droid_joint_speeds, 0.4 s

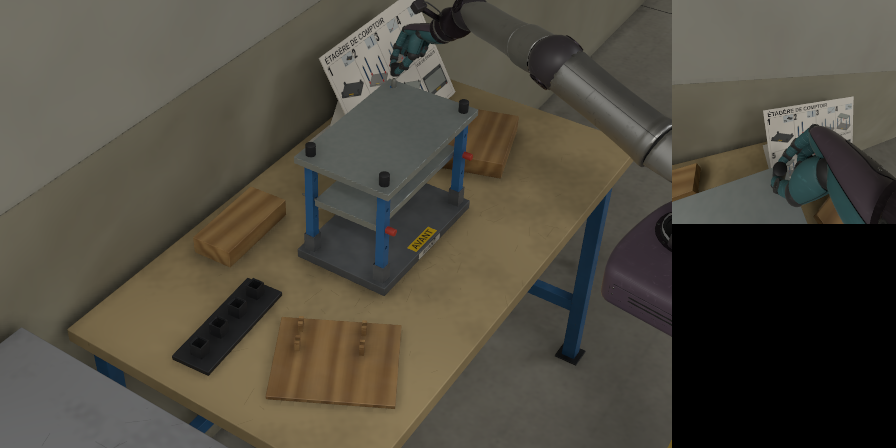R joints 5 75 -41 34 74 42 -5, 863 -134 330, 24 44 -86, 87 -49 0, 8, tips 15 30 124, 16 61 126, 6 44 66, -10 42 59, -22 40 53. Torso joints 830. Base. Camera -461 1448 1564, 53 -56 -63, -72 -69 0

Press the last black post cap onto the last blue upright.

[0.00, 0.01, 0.00, 0.00, 0.00, 0.00, 0.00, 1.00, 0.000, 0.000, 0.000, 0.000, 0.000, 0.000, 0.000, 0.000, 0.000, 0.000, 0.000, 0.000, 0.000, 0.000, 0.000, 0.000, 0.000, 0.000, 0.000]
